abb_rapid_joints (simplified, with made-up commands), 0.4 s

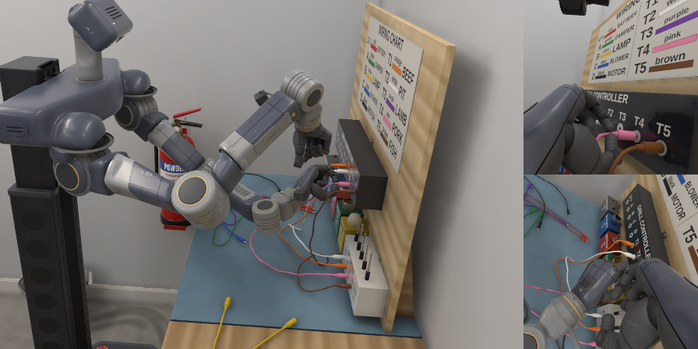R joints 23 94 -48 61 90 -97 -26, 564 -94 329, -1 -3 -100, 39 92 -3, 10, tips 17 29 106, 18 65 108, 7 44 74, -10 40 66, -22 40 59. L joints -25 61 -46 41 116 99 -49, 672 6 242, 91 33 -25, 8 -73 -68, 0, tips 17 -37 106, 19 -53 109, 6 -45 63, -10 -43 56, -22 -42 51. Torso joints 559. Base. Camera 462 -1167 786, 0 91 -41, 100 3 7
T_ROB_R: MoveAbsJ [22.9,94.4,-48.1,61.4,89.7,-97.4,-25.9], v10, fine, tool0;
T_ROB_R: g_MoveTo 9.6;
T_ROB_R: Set_thumb [17.3,29.5,106.3];
T_ROB_R: Set_index [17.7,64.6,107.5];
T_ROB_R: Set_middle [6.7,43.6,74.0];
T_ROB_R: Set_ring [-9.8,40.1,66.0];
T_ROB_R: Set_little [-21.6,39.5,59.4];
T_ROB_L: MoveAbsJ [-25.4,60.9,-46.0,41.3,116.2,99.0,-48.8], v10, fine, tool0;
T_ROB_L: g_MoveTo 0.0;
T_ROB_L: Set_thumb [17.0,-36.5,106.0];
T_ROB_L: Set_index [19.0,-52.6,108.8];
T_ROB_L: Set_middle [6.4,-44.7,63.3];
T_ROB_L: Set_ring [-10.5,-43.1,55.8];
T_ROB_L: Set_little [-22.0,-41.9,51.2];
Set_torso [559.3];
Set_base [0.0,0.0,0.0];

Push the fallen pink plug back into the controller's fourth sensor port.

T_ROB_R: MoveAbsJ [22.7,94.4,-48.2,61.1,89.6,-97.3,-26.1], v10, fine, tool0;
T_ROB_R: g_MoveTo 9.8;
T_ROB_R: Set_thumb [17.1,29.2,105.8];
T_ROB_R: Set_index [17.6,64.3,107.4];
T_ROB_R: Set_middle [6.7,43.6,74.2];
T_ROB_R: Set_ring [-9.8,40.1,65.9];
T_ROB_R: Set_little [-21.4,39.5,59.4];
T_ROB_L: MoveAbsJ [-25.9,61.9,-45.5,38.6,116.6,97.9,-47.6], v30, fine, tool0;
T_ROB_L: Set_thumb [20.4,-54.9,94.6];
T_ROB_L: Set_index [22.9,-34.8,95.3];
T_ROB_L: Set_middle [6.4,-44.8,63.5];
T_ROB_L: Set_ring [-10.3,-42.6,55.9];
T_ROB_L: Set_little [-21.5,-41.8,51.2];
Set_base [0.1,0.2,0.0];
